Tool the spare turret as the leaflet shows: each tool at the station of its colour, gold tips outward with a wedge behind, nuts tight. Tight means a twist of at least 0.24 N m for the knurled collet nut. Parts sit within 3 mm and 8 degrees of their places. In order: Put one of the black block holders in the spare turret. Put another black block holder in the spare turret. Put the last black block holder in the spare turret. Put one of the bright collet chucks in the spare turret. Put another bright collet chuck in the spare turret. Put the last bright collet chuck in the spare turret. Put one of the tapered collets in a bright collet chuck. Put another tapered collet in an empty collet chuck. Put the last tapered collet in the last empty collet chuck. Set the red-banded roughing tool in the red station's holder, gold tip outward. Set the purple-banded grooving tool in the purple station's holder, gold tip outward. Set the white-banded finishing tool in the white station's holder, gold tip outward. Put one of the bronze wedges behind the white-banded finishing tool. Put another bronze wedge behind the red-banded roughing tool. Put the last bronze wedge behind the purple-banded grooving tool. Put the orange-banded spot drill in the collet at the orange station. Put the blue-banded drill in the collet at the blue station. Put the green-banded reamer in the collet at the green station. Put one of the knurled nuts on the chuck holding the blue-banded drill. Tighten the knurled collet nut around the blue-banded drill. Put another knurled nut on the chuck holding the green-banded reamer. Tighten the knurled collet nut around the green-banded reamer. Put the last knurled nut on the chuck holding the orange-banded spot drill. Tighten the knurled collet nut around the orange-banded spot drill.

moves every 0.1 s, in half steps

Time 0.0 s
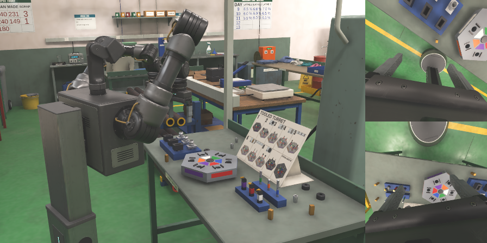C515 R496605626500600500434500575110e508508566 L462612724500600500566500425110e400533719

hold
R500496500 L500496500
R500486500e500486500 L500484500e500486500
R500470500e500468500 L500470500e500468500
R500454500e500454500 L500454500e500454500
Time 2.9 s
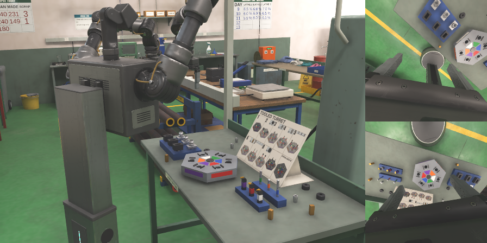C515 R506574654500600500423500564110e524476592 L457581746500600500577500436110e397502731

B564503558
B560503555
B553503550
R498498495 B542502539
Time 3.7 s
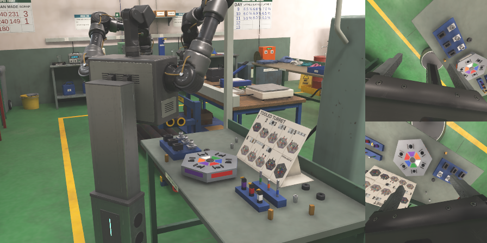C515 R511574695500600499413500549110e542476641 L446581776500600499587500451110e389502750

B499500473
B500500460
R507502505 L507502505 B500500449
L508504506 B500500439
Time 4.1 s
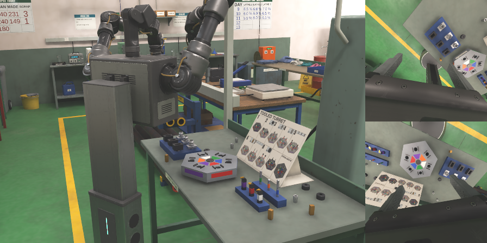C515 R519574684500600500420500560110e543476630 L465581773500600500580500441110e403502754

B500500432
B500500425
R500498491 B500500422
B500500419
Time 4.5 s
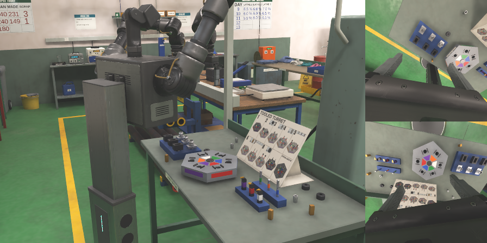C515 R528574667500600500432500574110e541476608 L492581765500600500568500426110e431502759

L502500501 B500500421
B500500423
B500500428
B500500436
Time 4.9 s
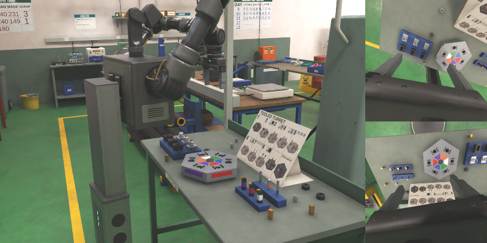C515 R536574645500600500452500588110e535476586 L525581748500600500548500412110e460502758

L494498498 B500500445
B500500456
B500500468
R498500506 L498500506 B500500480
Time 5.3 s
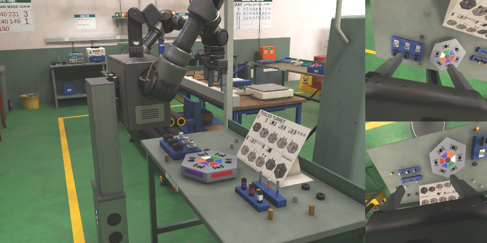C515 R537574633500600500463500593110e528476574 L538580737500600500537500407110e478502754

hold
L498500506
R498498504
hold
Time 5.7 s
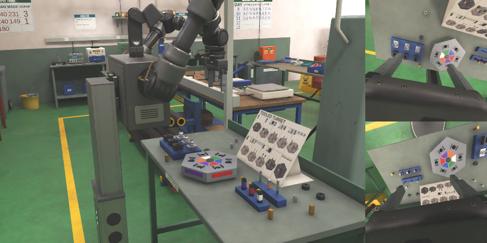C515 R537574633500600500464500593110e528476573 L539581737500600500536500407110e479502754

hold
hold
hold
hold
hold
